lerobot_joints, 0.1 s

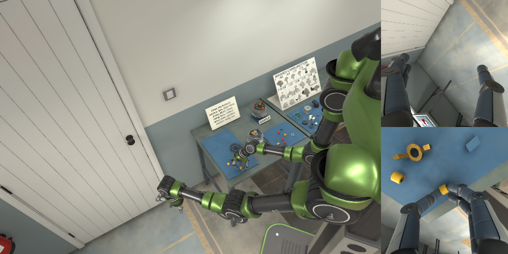R joints 8 -5 80 25 -41 141, 473 -243 849, 0 0 -100, -95 -30 0, 11, tips 0 -15 146, 12 14 147, -12 13 147. L joints 0 38 50 0 -99 0, 727 221 1018, 48 0 -88, -88 0 -48, 126, tips 0 75 145, 12 -74 147, -12 -74 147. Torso joints 833. Base. Camera 211 614 2184, 40 -58 -71, -89 -43 -15
{"right_j1.pos": 7.7, "right_j2.pos": -5.0, "right_j3.pos": 80.1, "right_j4.pos": 24.9, "right_j5.pos": -40.6, "right_j6.pos": 140.9, "right_grip.pos": 8, "right_thumb_x.pos": 0.0, "right_thumb_y.pos": -14.5, "right_thumb_z.pos": 145.8, "right_index_x.pos": 11.5, "right_index_y.pos": 13.7, "right_index_z.pos": 146.8, "right_middle_x.pos": -11.5, "right_middle_y.pos": 12.9, "right_middle_z.pos": 147.0, "left_j1.pos": 0.0, "left_j2.pos": 37.6, "left_j3.pos": 50.2, "left_j4.pos": 0.0, "left_j5.pos": -99.1, "left_j6.pos": 0.1, "left_grip.pos": 100, "left_thumb_x.pos": 0.0, "left_thumb_y.pos": 75.2, "left_thumb_z.pos": 145.4, "left_index_x.pos": 11.5, "left_index_y.pos": -74.1, "left_index_z.pos": 146.5, "left_middle_x.pos": -11.5, "left_middle_y.pos": -74.1, "left_middle_z.pos": 146.5, "t1.pos": 832.6, "forward.pos": 0.0, "left.pos": 0.0, "turn_left.pos": 0.0}

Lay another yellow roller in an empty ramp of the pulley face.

{"right_j1.pos": 7.7, "right_j2.pos": -5.1, "right_j3.pos": 80.5, "right_j4.pos": 24.8, "right_j5.pos": -40.8, "right_j6.pos": 141.1, "right_grip.pos": 3, "right_thumb_x.pos": 0.0, "right_thumb_y.pos": -8.5, "right_thumb_z.pos": 142.8, "right_index_x.pos": 11.5, "right_index_y.pos": 8.7, "right_index_z.pos": 144.8, "right_middle_x.pos": -11.5, "right_middle_y.pos": 7.9, "right_middle_z.pos": 145.0, "left_j1.pos": 0.0, "left_j2.pos": 37.6, "left_j3.pos": 50.2, "left_j4.pos": 0.0, "left_j5.pos": -99.1, "left_j6.pos": 0.1, "left_grip.pos": 100, "left_thumb_x.pos": 0.0, "left_thumb_y.pos": 75.2, "left_thumb_z.pos": 145.4, "left_index_x.pos": 11.5, "left_index_y.pos": -74.1, "left_index_z.pos": 146.5, "left_middle_x.pos": -11.5, "left_middle_y.pos": -74.1, "left_middle_z.pos": 146.5, "t1.pos": 832.6, "forward.pos": 0.0, "left.pos": -0.1, "turn_left.pos": 0.0}
